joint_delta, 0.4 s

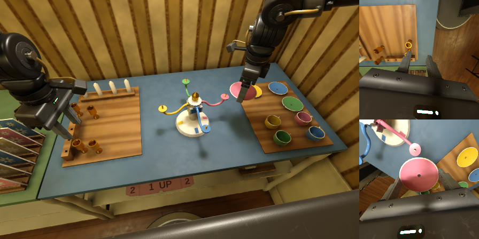R joints 119 37 -125 105 -69 18 -81, 521 -307 963, 0 -1 -100, 82 -57 0, 90. L joints 134 32 -126 131 -59 21 -100, 411 234 1011, 0 0 -100, -97 24 0, 38. Torso joints 691. Base. Camera 123 -11 1378, 59 -10 -80, -16 -99 0

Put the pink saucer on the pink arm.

R494495504494505499503490 L500501499500500500499500 B500500500
